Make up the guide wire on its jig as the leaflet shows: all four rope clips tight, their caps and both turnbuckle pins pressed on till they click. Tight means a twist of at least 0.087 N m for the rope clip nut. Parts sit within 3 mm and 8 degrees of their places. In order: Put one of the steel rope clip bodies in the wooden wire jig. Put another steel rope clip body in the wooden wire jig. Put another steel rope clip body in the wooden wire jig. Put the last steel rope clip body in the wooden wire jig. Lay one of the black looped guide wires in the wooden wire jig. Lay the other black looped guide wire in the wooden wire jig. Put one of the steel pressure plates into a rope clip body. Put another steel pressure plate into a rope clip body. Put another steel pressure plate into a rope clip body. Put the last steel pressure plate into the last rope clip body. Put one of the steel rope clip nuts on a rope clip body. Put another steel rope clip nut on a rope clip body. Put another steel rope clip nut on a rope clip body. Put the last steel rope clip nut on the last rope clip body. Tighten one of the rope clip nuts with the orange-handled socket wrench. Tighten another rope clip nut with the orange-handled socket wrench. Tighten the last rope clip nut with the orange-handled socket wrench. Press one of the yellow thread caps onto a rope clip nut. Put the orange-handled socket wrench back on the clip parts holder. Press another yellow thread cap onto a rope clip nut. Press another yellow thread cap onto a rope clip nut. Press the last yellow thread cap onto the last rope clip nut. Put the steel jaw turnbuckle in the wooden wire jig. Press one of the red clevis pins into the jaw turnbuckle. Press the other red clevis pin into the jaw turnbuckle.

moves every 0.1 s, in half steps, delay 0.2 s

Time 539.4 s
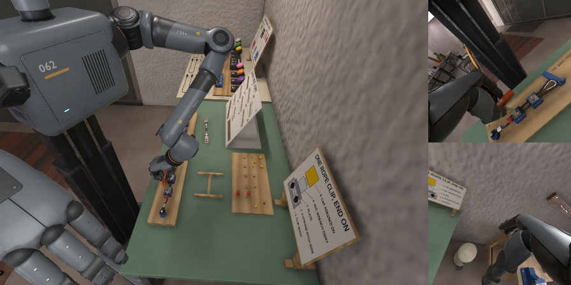C543 R458567273500600500588500452096t517487622i529606623m506607625r482607621e382589271 L453667377500600500599500488010t516467624i525438625m506443624r486458556e504562433

L499498502500490500500t500501500i500498500m500498500
L498494499500490500500t500502500i500497500m500498500
L501472498500486500500t500507500i501493500m500491500r500501503e502476516
L501452498500476500500t501507500m500491500r500501505e501462530
L500466500498446499500i500497500r500500506e496468553
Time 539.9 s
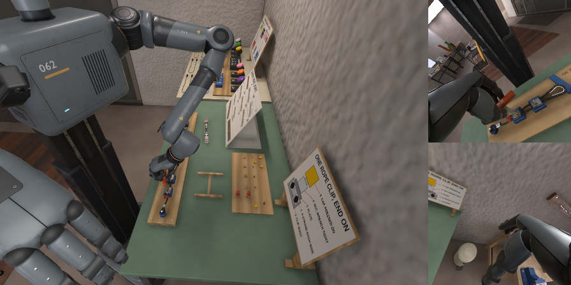C543 R458566273500600500588500452096t517487622i529606623m506607625r482607621e382588271 L453665377500600500600500502016t516470624i525435625m506439625r487458556e504559437

L499490502498416499500m500497500r500501506e489482570
L498498503499412502500r500501505e478508582
L494498501498422503500e461546604
L496502499497426501500r500500502
L498504499498422499500
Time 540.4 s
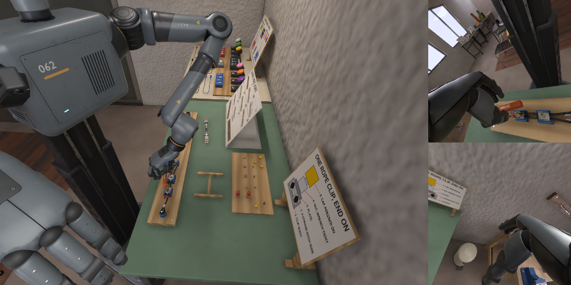C543 R458566273500600500588500452096t517487622i529606623m506607625r482607621e381588271 L453659376500600500581500558029t517476624i526430625m506431625r487460565e500559456

L500502500498418499500
L501502503498414499500
L501502503498412499500
L500502500498408499500
L501502498499404497500
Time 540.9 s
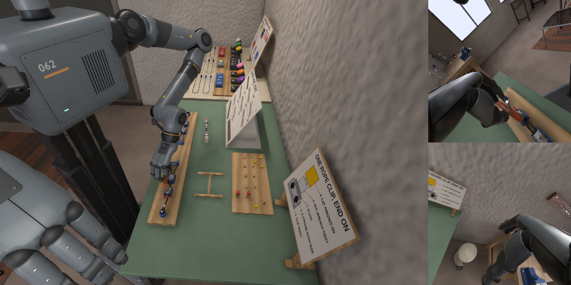C543 R458566274500600500588500452096t517487622i529606623m506607625r482607621e381588271 L453659376499600500521500598029t517476624i526430625m506431625r487460566e477581481

L501502498499398497500
L503502499499396497500e379594490
L503502499499396497500
L503502499501396498500
L502502501501396498500e385576427
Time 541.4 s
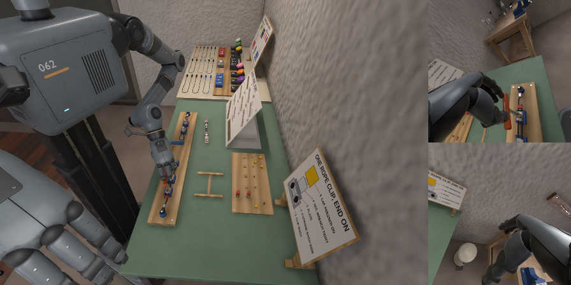C543 R458566274500600500588500452096t517487622i529606623m506607625r482607621e382589271 L453659375499600499435500576029t517476624i526430625m506431625r487460566e446605483

L499502502502396497500
L499512502504414498500
L497534501503448499500
L497540501503476499500e484510477
L499524502
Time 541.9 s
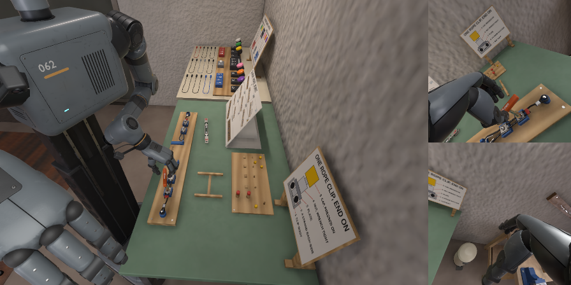C543 R458566273500600500588500452096t517487622i529606623m506607625r482607621e382588271 L454661375500600499400500501029t517476624i526431625m506431625r487460566e421619465

hold
hold
hold
hold
L500500500500502500500t500496500i500502500m500503500
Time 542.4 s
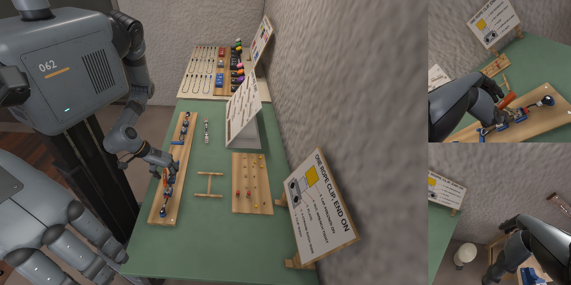C543 R458566274500600500588500452096t517487622i529606623m506607625r482607621e381588271 L454666375500600500400500495029t517476624i526431625m506431625r487460566e421619464

Lt500494500i500505500m500506500
L501500503500506500500t500494500i500505500
L500500500500510500500t500494500i499505500m500506500
L498500499500518500500t500495500i499505500m500506500
L498500499500524500500t500495500i499505500m500506500
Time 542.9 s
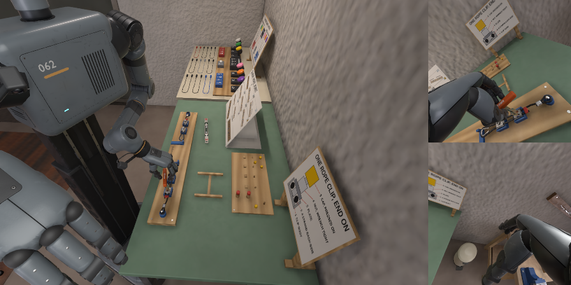C543 R458566273500600500588500452096t517487622i529606623m506607625r482607621e381588271 L454666376500600500400500498018t517470624i525435625m506436625r487460566e422619465

L500500500499532502500m500506500
L502502501499538502500t500498499i500502499m500501499
L501504503500540500500t501490497i500505498m500503498r500500499
L499506502500544500500t502483494i499508497m500506496r500500497e550476536
L498506499500566500500t502478492i499511497m500509496
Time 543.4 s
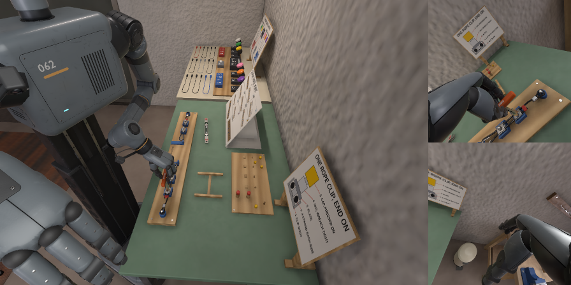C543 R458566273500600500588500452096t517487622i529606623m506607625r482607621e381589271 L454666375500600500403500526011t517468624i525438625m506442625r487460566e430615473

L500504500500590500500r500500497e601436554
L499504502499602502500t502480493i499511496r500500497
L499504504501604503500
L499504504501602503500r500500497e624414506
L499504502501602503500
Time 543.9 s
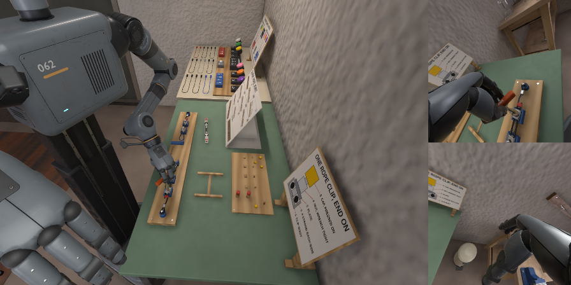C543 R458566274500600500588500452096t517487622i529606623m506607625r482607621e381589271 L453666375501600500446501584009t517466623i525439625m506442624r487459562e456598484

L502504501502598501500r500499497
L503504502502590501500e605424448
L503502502501566503500
L501502503501540503500r500499498
L499502502502528501500
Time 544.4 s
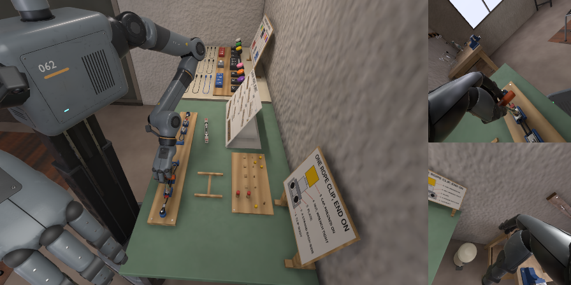C543 R458566273500600500588500452096t517487622i529606623m506607625r482607621e381589271 L453666376501600500524500597009t517466624i525439624m506442624r487459558e480581477

L499502502502524501500
L500502500502524501500
L500502500502526501500e529476469
L500502500502536501500
L500502500500546500500e548450429
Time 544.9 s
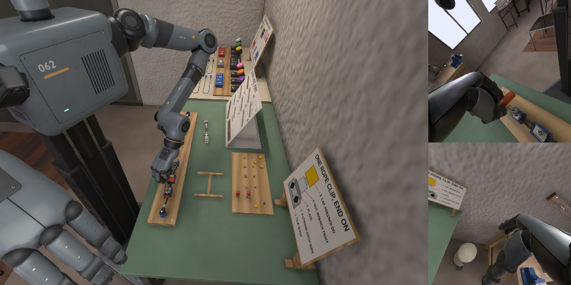C543 R458566274500600500588500452096t517487622i529606623m506607625r482607621e382589271 L453666376501600500554500584009t517466624i525439624m506442624r486458556e493571466

L500502500500552500500
L500502500502552501500e546434393
L503502499503548499500
L502502501503548499500
L501502503503552499500
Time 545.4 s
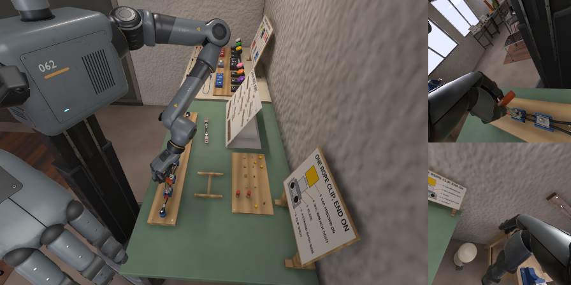C543 R458567273500600500588500452096t517487622i529606623m506607625r482607621e382589271 L453666376500600499584500554009t517466624i525439624m506442624r486458556e504556443

L499502502502560501500
L500502500502572501500
L500500500502582501500
L500500500502560501500
hold
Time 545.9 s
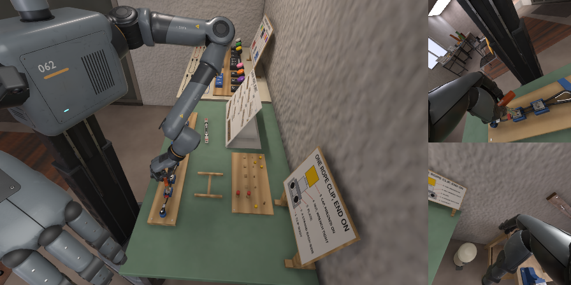C543 R458566274500600500588500452096t517487622i529606623m506607625r482607621e382589271 L453666377500600499600500501009t517466624i525439624m506442624r486458556e505557430

L498500499501504498500
Le500496490
hold
hold
L500502500500488500500t502483494i499509497m500507497
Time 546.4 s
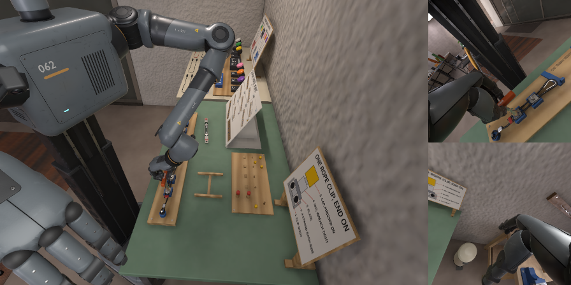C543 R458566273500600500588500452096t517487622i529606623m506607625r482607621e382589271 L453666377500600500598500482009t517466624i525439624m506442624r486458556e505558427

L500502500500476500500t501493498i500504499m500503499
L499500502500478500500t500501500i500499500m500499500
L501500503500486500500t500501500
L502500501500490500500t500501500i500498500m500498500
L499496497500490500500t500502500i500497500m500498500
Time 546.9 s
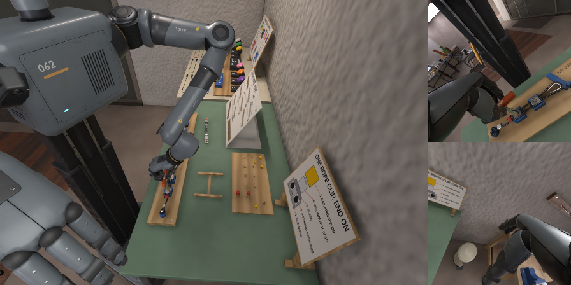C543 R458566273500600500588500452096t517487622i529606623m506607625r482607621e381589271 L453666377500600500600500495012t516468624i525438625m506441625r486458556e505557430

L498474499500486500500t500505500i500495500m500495500r500500501
L500456500500476500500t501508500i501492500m500491500r500501505e503458528
L500466500500452500500i500495500e500460539
L500490500500430500500r500501505e498468539
L500500500498426499500t500501500r500501505e495486547
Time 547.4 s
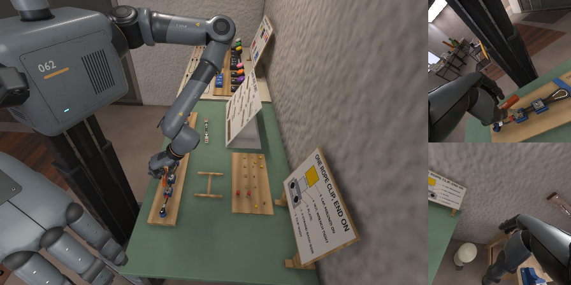C543 R458566273500600500588500452096t517487622i529606623m506607625r482607621e381588272 L453660376501600500599499513025t517474624i525431624m506433625r487458559e505551436

Re500500500 L497500501497434501500r500501505e486526582
L494500501498440503500
L497500501499440502500
L499502502498436499500
L502502501498430499500
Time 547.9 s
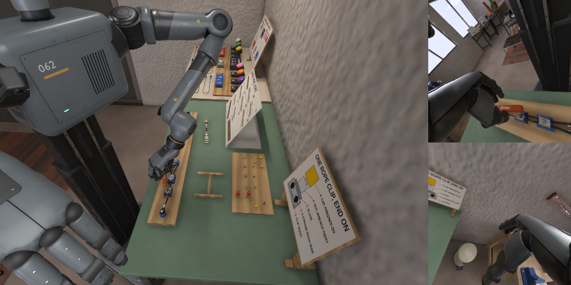C543 R458567273500600500588500452096t517487622i529606623m506607625r482607621e382589271 L453660376499600501573500568029t517476624i526430624m506430625r487460566e499559458

L502502501499426497500
L502502501499420497500
L503502499498414496500
L503502499498410496500
L502504501499402497500
